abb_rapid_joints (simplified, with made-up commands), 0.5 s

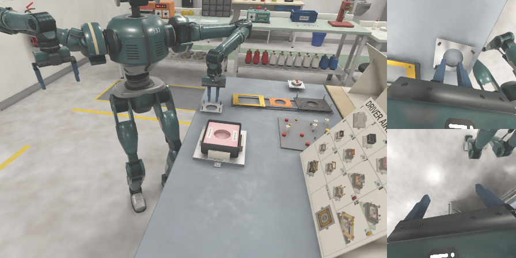R joints 40 115 -20 132 -60 94 -161, 250 -379 235, 0 0 -100, -18 98 0, 110. L joints 104 66 -115 131 -94 77 27, 336 251 58, 1 0 -100, -60 -80 0, 26. Torso joints 381. Base. Camera 1248 -336 604, -74 39 -56, 46 89 1
T_ROB_R: MoveAbsJ [40.5,115.2,-20.0,131.9,-60.4,93.8,-160.7], v10, fine, tool0;
T_ROB_R: g_MoveTo 110.0;
T_ROB_L: MoveAbsJ [104.2,66.4,-114.9,131.4,-94.1,76.9,27.3], v10, fine, tool0;
T_ROB_L: g_MoveTo 26.0;
Set_torso [381.5];
Set_base [0.0,0.0,0.0];

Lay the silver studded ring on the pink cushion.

T_ROB_L: MoveAbsJ [98.4,64.6,-117.2,130.4,-100.7,72.4,29.6], v80, fine, tool0;
